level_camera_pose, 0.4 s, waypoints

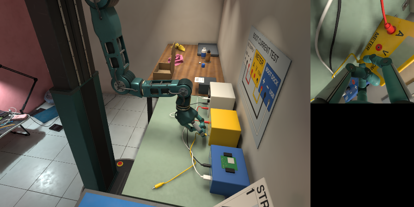R 203 586 657, 62 77 -18, 74 -64 -20, 20, tips 0 30 105, 10 6 150, -12 7 151. Base. Camera 629, -1 54 84, 100 2 0
R551647414562577482574436480020t500500500i500500500m500500500 B500500500

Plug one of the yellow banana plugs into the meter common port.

R551647414562577482574436480004i490494494m507496496
